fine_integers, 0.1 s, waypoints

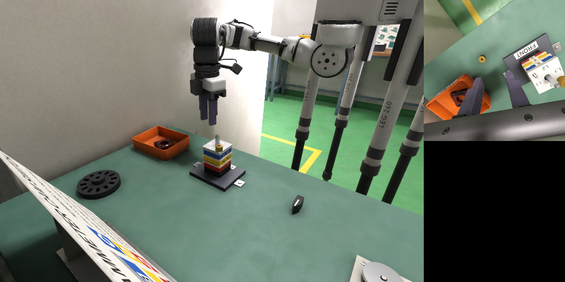R 657 -52 128, 0 0 -100, -6 100 0, 36. Base. Camera 945 510 390, -41 -78 -47, -88 48 -1
65669,-5215,12754,955,-31387,-39,3639,0,0,0

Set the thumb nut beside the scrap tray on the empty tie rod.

65061,-7432,8954,7724,-30431,-33,3639,-55,-40,-1
